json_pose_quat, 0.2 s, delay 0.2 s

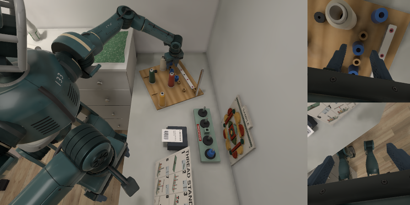R 399 -99 374, 0 0 -100, 0 -100 0, 110. L 292 660 71, -13 12 -98, 70 71 0, 49. Base. Camera 553 -143 858, -26 51 -82, 91 41 -4
{"right": {"position": [0.399, -0.099, 0.374], "rotation": [0.000, -1.000, 0.000, 0.000], "gripper": 0.110}, "left": {"position": [0.292, 0.660, 0.071], "rotation": [0.081, -0.377, -0.922, -0.032], "gripper": 0.049}, "base": [0.000, 0.000, 0.000]}

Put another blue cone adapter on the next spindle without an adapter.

{"left": {"position": [0.294, 0.659, 0.065]}}
